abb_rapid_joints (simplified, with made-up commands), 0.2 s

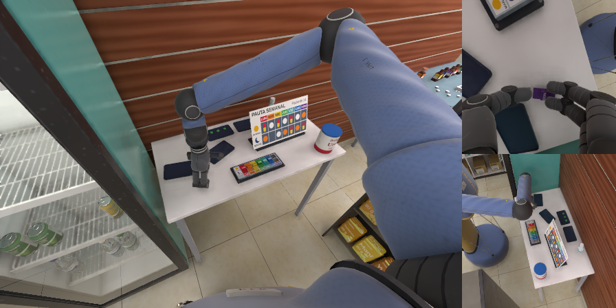R joints 98 21 -112 117 -70 -2 22, 609 -8 27, 0 -1 -100, -95 30 0, 22, tips 0 -23 158, 15 22 160, -15 22 160. Torso joints 643. Base. Camera 135 -20 684, 66 -14 -74, -21 -98 0
MoveAbsJ [97.8,21.1,-111.6,117.2,-70.5,-2.2,22.0], v10, fine, tool0;
g_MoveTo 22.5;
Set_thumb [0.0,-23.1,158.4];
Set_index [15.2,21.9,159.8];
Set_middle [-15.2,21.7,159.9];
Set_torso [643.0];
Set_base [0.0,0.0,0.0];

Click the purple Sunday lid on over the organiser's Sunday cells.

MoveAbsJ [97.3,18.8,-111.4,116.2,-70.3,-2.3,25.3], v150, fine, tool0;
g_MoveTo 22.8;
Set_thumb [0.0,-23.3,158.4];
Set_index [15.2,22.2,159.8];
Set_middle [-15.2,22.0,160.0];
Set_base [0.1,0.0,0.0];
